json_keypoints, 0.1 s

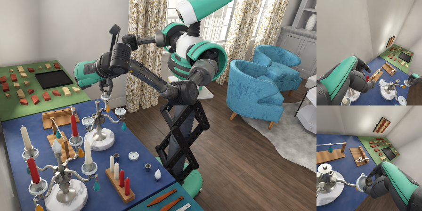R 467 -54 264, 2 5 -100, 76 -65 -1, 13, tips 15 27 124, 15 66 125, 7 45 63, -10 43 56, -22 41 51. L 551 371 552, -13 -68 -72, -98 18 0, 14, tips 15 -26 124, 16 -68 126, 6 -43 74, -10 -40 66, -21 -39 59. Base. Camera 562 1089 891, -29 -80 -52, -95 29 9
{"right": {"points": [464.4, -59.5, 383.7, 454.6, -43.0, 264.1, 479.8, -64.7, 263.7], "thumb": [15.1, 27.1, 124.1], "index": [14.8, 65.8, 125.3], "middle": [6.6, 45.0, 63.0], "ring": [-10.4, 43.1, 55.7], "little": [-21.9, 41.5, 50.6]}, "left": {"points": [566.1, 452.6, 638.6, 534.0, 373.7, 552.3, 567.8, 367.4, 552.3], "thumb": [14.8, -26.2, 124.1], "index": [15.6, -67.7, 125.7], "middle": [6.5, -43.4, 73.9], "ring": [-9.9, -40.2, 66.1], "little": [-21.5, -39.1, 59.3]}, "base": [0.0, 0.0, 0.000]}

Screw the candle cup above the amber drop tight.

{"right": {"points": [464.6, -59.9, 384.4, 453.9, -45.8, 264.7, 481.0, -61.6, 264.5], "thumb": [15.1, 26.1, 124.1], "index": [14.8, 66.8, 125.3], "middle": [6.6, 45.1, 63.1], "ring": [-10.6, 43.5, 55.5], "little": [-21.4, 41.5, 50.5]}, "left": {"points": [566.2, 452.7, 638.5, 533.8, 373.9, 552.2, 568.1, 367.5, 552.2], "thumb": [15.0, -25.9, 124.2], "index": [15.5, -67.5, 125.6], "middle": [5.7, -43.6, 73.8], "ring": [-9.9, -40.2, 66.2], "little": [-21.3, -39.1, 59.3]}}
